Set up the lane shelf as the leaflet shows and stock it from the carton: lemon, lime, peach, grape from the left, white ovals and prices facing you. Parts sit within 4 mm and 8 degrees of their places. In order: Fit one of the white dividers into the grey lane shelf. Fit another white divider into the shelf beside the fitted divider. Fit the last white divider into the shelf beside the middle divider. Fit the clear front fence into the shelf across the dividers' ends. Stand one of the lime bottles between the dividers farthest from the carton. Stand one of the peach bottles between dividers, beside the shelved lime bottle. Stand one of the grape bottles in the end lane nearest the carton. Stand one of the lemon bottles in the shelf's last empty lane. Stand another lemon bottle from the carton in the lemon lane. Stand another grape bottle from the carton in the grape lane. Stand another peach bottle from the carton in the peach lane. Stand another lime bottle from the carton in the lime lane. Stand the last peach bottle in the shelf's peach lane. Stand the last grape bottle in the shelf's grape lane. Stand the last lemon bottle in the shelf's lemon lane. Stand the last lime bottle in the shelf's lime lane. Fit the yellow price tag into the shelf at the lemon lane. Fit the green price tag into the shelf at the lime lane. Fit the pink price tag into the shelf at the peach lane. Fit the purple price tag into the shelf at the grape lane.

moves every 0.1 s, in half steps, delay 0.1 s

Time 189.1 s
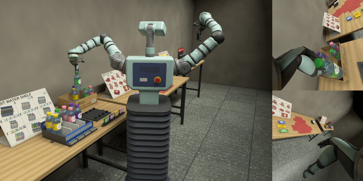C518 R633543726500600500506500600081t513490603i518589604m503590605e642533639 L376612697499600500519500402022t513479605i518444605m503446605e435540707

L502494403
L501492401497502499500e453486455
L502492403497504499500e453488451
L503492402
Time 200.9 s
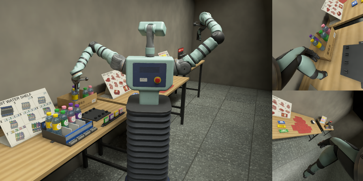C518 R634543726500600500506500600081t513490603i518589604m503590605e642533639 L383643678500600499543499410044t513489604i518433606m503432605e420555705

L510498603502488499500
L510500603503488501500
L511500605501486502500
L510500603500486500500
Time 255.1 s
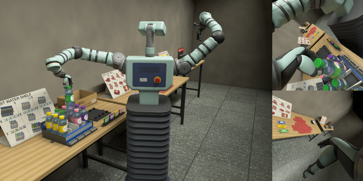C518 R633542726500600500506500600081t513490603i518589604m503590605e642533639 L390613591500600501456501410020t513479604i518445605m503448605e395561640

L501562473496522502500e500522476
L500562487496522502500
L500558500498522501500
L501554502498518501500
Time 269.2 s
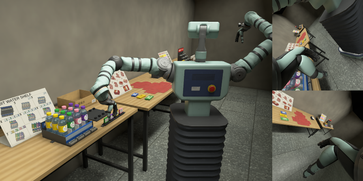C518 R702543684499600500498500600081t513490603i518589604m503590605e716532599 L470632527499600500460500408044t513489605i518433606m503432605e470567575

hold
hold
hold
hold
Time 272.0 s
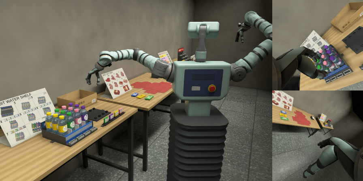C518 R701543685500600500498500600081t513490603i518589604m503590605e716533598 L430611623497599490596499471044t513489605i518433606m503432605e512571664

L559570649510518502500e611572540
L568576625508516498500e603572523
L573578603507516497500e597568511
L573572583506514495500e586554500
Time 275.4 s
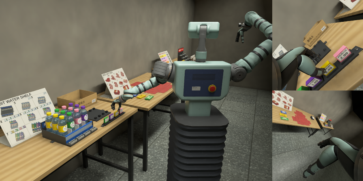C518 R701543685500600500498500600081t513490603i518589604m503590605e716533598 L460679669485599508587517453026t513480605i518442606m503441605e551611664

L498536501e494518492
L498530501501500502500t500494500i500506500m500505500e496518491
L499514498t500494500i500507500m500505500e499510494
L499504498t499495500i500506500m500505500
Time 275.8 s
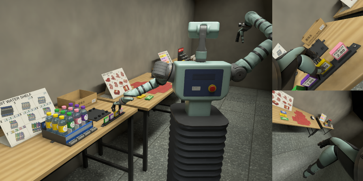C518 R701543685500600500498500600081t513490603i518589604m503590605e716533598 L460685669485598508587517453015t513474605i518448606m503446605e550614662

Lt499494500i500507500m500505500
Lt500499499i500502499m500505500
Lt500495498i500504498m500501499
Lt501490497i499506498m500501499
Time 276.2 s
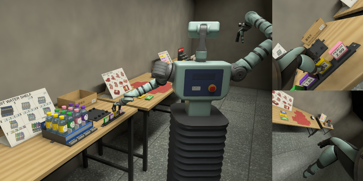C518 R701543685500600500498500600081t513490603i518589604m503590605e716533598 L460685669484598508587518453009t513472606i518451607m503450606e550614662

Lt501488497i499507498m500501499
Lm500502499
hold
Li500508497
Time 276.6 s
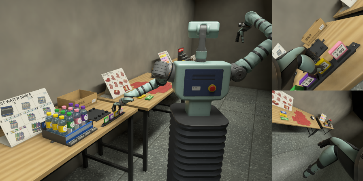C518 R701543685500600500498500600081t513490603i518589604m503590605e716533598 L460686669485598508587518453008t513471605i518451606m503450605e550614662

hold
L499496498
L499480498
L499458498
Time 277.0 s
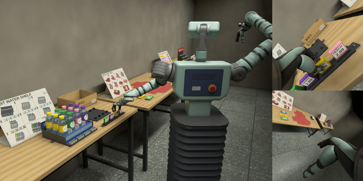C518 R701543685500600500498500600081t513490603i518589604m503590605e716533598 L460685669485598508587517453008t513471605i518452606m503450605e550613662

L496434495
L492420486
L475440454499500498500e466464518
L456468423e438492509
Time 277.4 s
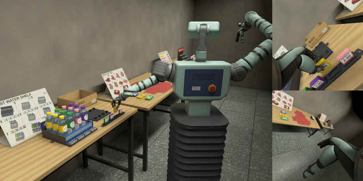C518 R701543685500600500498500600081t513490603i518589604m503590605e716533598 L459671667485598508586518453008t512471605i518452606m503450605e548605666

L448488410499500498500e424514497
L444496407e420526488
L444500407499500498500e425544475
L447498408e424544469
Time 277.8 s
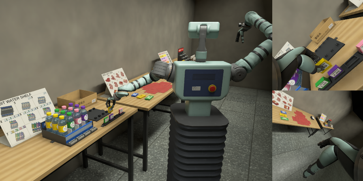C518 R701543685500600500498500600081t513490603i518589604m503590605e716533598 L449669650486599508587516453008t512471605i518452606m503450605e535608665

L450498406499500498500
L450498406
L449498407
L448498405499500498500
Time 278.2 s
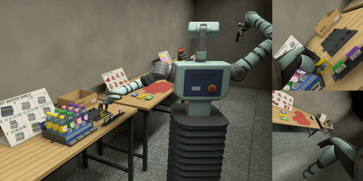C518 R701543685500600500498500600081t513490603i518589604m503590605e716533598 L437669627487599507587515452008t512471605i518452606m503450605e512617655

L449496407e415508444
L449496407e422506439
L449496407e434522427
L449496407499500498500e451544412
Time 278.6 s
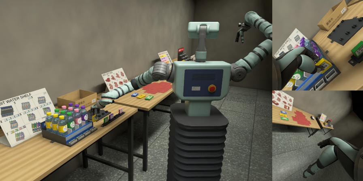C518 R701543685500600500498500600081t513490603i518589604m503590605e716533598 L426669609488599507587514452008t512471605i518452606m503450605e498619645

L450496406e463556400
L450496406e472554392
L450498406498498501500e477548383
L450498406e483538376
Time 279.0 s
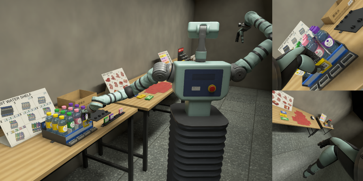C518 R701543685500600500498500600081t513490603i518589604m503590605e716533598 L413669585490599506587512452008t512471605i518452606m503450605e487631616

L449498409500500500500t503490497m500503499e486528368
L452504414e489516366
L463528438e504512388
L474548468498498501500e513508417
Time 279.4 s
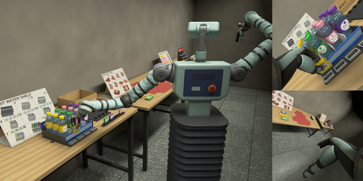C518 R701543685500600500498500600081t513490603i518589604m503590605e716533598 L402670566491599506587511452008t513472605i518452606m503450605e485635588

L486548489e511506453
L496536500
L500518504
hold
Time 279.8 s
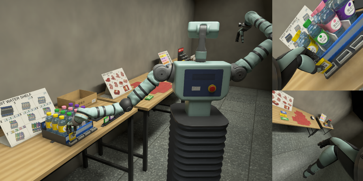C518 R701543684500600500498500600081t513490603i518589604m503590605e716533598 L399679563491599505587510452008t513472605i518452606m503450605e486635581

hold
hold
hold
Lt501489497i499507498
hold
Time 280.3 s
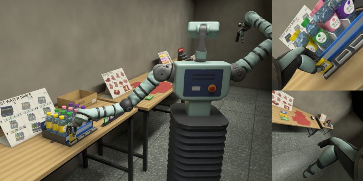C518 R701543685500600500498500600081t513490603i518589604m503590605e716533598 L399680564491599505587511452008t513472605i518452606m503450605e486636581

hold
hold
hold
L503496503
hold
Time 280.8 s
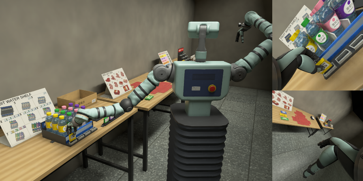C518 R701543685500600500498500600081t513490603i518589604m503590605e716533598 L399680564491599505587511452008t513471605i518452606m503450605e487636582

hold
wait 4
L500500500501498497500
L500504500502496495500
L500506500
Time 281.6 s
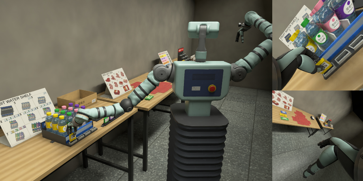C518 R701543685500600500498500600081t513490603i518589604m503590605e716533598 L400680564492600505588510453008t513471605i518452606m503450605e486635581

L500506500
L500508500
L501512502t500489497
L503510501
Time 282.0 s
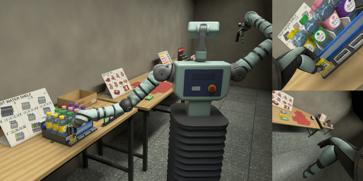C518 R701543685500600500498500600081t513490603i518589604m503590605e716533598 L399683564493600506588509454008t513471605i518452606m503450605e486635580

L502506499
hold
hold
hold
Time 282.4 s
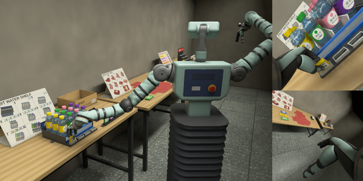C518 R701543685500600500498500600081t513490603i518589604m503590605e716533598 L399684564493600506588509454008t513471605i518452606m503450605e486635580

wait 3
Lt500495499i499504499m500501500
L503498501t501500500i500501500m500501500
Lt500501500i500499500m500499500
L504496498t500501500i500498500m500498500
Lt500502500i500498500m500497500
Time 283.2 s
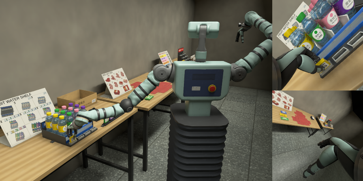C518 R701543685500600500498500600081t513490603i518589604m503590605e716533598 L400684564493600506588509454011t513473606i518450606m503450606e487636580

L502492499t500503500i500497500m500497500
L502478499t500507499i500492499m500492500
L504464505i500492499
L515458524m500496500
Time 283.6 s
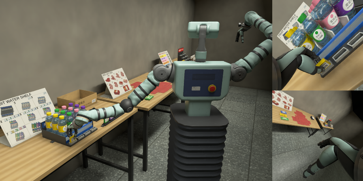C518 R701543685500600500498500600081t513490603i518589604m503590605e716533598 L400681563493600505588509454020t512477605i518445606m503444606e487636582

L527458545
L538470568501500502500e526528581
L548484586e538528593
L553492592501502502500i500501500e547526588
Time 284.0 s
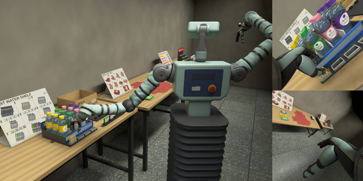C518 R701543685500600500498500600081t513490603i518589604m503590605e716533598 L407675575491599506588510454027t512480605i518441605m503442606e493642598

L553496592501502502500e553522581
L552500590503500501500e555518578
L552498590503502501500e560512574
L552498590501502502500e563506570
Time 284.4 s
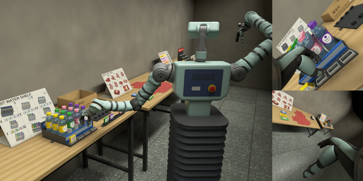C518 R701543685500600500498500600081t513490603i518589604m503590605e716533598 L418674595490599506588512454026t512480605i518442605m503442606e506646616

L552498590
L552498590503502501500
L552498590503502503500
L552500589
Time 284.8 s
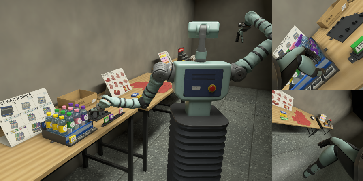C518 R701543685500600500498500600081t513490603i518589604m503590605e716533598 L430674615488599507587514453026t512480605i518442605m503442606e521647629

L551500587501500502500e572488546
L546504580501500502500e566488538
L540512568501500502500e559492524
L526520543501502502500e542498509
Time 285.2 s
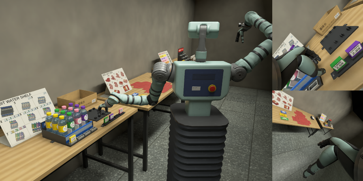C518 R701543685500600500498500600081t513490603i518589604m503590605e716533598 L439675632486599507587516453026t512480605i518442605m503442606e533645636

L512522521
L503514507503500501500
hold
L498500496500500500500
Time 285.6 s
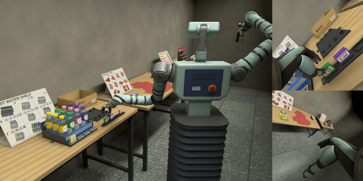C518 R701543685500600500498500600081t513490603i518589604m503590605e716533598 L443679639485598508587517453026t512480605i518442605m503442606e539645636

hold
hold
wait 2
L498498496
L498498495
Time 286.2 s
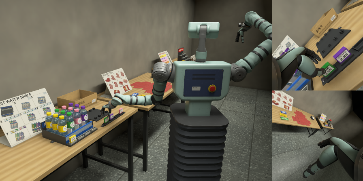C518 R701543685500600500498500600081t513490603i518589604m503590605e716533598 L443679639485598508587517453026t512480605i518442605m503442606e539645636

hold
hold
hold
L501520497t500495500i500505500m500506500e501498502
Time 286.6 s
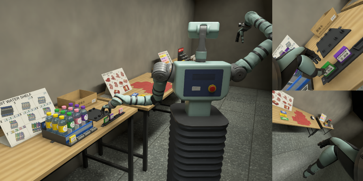C518 R701543685500600500498500600081t513490603i518589604m503590605e716533598 L443679638485599508587517453026t512480605i518442605m503442606e539645636

L502538495e502496504
L500530496t500495500i500506500m500506500e500498500
L499514498t500495500i500506500m500506500e499502498
L499506498t500495500i500506500m500506500
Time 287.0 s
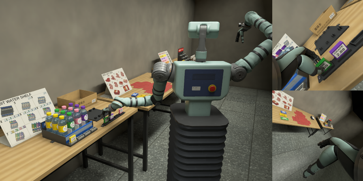C518 R701543685500600500498500600081t513490603i518589604m503590605e716533598 L443686638485598508587517453014t513475605i518448606m503449606e539645636

Lt500495500i500506500m500506500
Lt500500499i500506500m500502500
Lt500496499i500503499m500502499
Lt501491497i499504498m501503498
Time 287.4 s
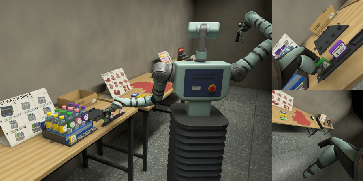C518 R701543685500600500498500600081t513490603i518589604m503590605e716533598 L443686638485598508587517453010t512474605i518453606m503452606e539645636

Lt501489497
Lt501489497i499505498m500503499
hold
Lt501491498i500506498
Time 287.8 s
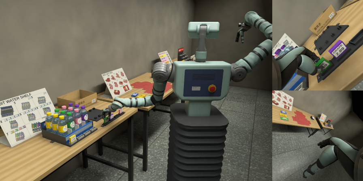C518 R701543685500600500498500600081t513490603i518589604m503590605e716533598 L443686638485599508587517453008t513472604i517452606m503452606e539645636

Lm500504498
L500494500
L499480498
L499460498
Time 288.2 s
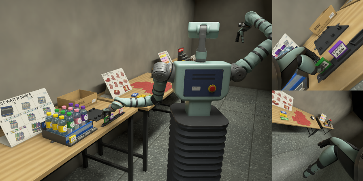C518 R701543685500600500498500600081t513490603i518589604m503590605e716533598 L443685638485599508587517453008t513473605i518452606m503452606e539645636

L499436498
L493424490499500498500
L477440460e452484515
L461464430e431494494
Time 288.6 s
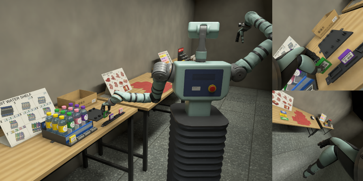C518 R701543685500600500498500600081t513490603i518589604m503590605e716533598 L441671634485599508587517453008t513473605i518452606m503452605e534641641

L451484417499500498500
L448494410498500496500
L449498409
L450498411499500498500
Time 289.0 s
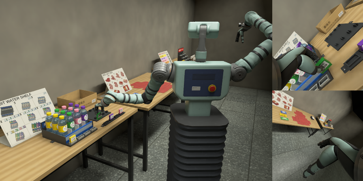C518 R701543685500600500498500600081t513490603i518589604m503590605e716533598 L430669615487599507587515453008t513473605i518452606m503452605e517643633

L450496411499500498500e427500446
L450496411499500498500e430494442
L451496412
L453496412497500499500
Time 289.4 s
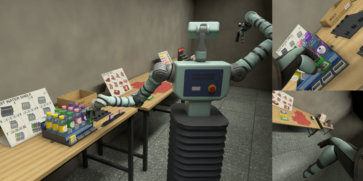C518 R701543685500600500498500600081t513490603i518589604m503590605e716533598 L419669596489599507587513452008t513473605i518452606m503452605e501642619

L453500412
L453506416499498498500
L463526442t499491497m501503499
L477546473497500499500
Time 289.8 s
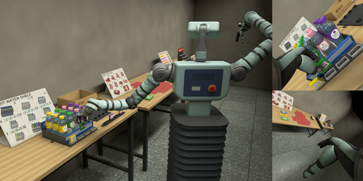C518 R701543685500600500498500600081t513490603i518589604m503590605e716533598 L410671580491599506587511452008t513473605i518452606m503452605e493641605

L488544492e502506479
L495532502
L500516504
L501502502
